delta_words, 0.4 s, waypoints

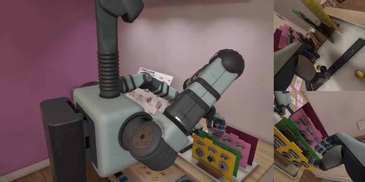R 350 474 769, 13 98 -15, 84 -3 54, 27, tips 13 19 104, 18 59 105, 3 59 105, -10 59 102. L 328 628 968, 0 100 0, -61 0 79, 15, tips 14 -20 90, 14 -59 91, 5 -36 62, -9 -33 56. Base. Camera 690, 0 34 94, 100 0 0

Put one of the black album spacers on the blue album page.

R right 3 down 17 away 1 tipnear 3 ccw 4 tipright 2 close 1t500499500i500501500m500500500r500500500 L right 1 tipaway 0 close 1t501500500i500500500m500500499r500500500 B500500500
